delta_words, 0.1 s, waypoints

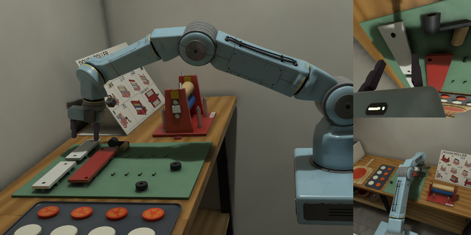R -294 411 1266, -16 99 4, 96 16 -21, 60. Base. Camera 469, -3 29 96, 99 11 0

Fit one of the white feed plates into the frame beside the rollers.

R up 1 tipaway 0 B500500500
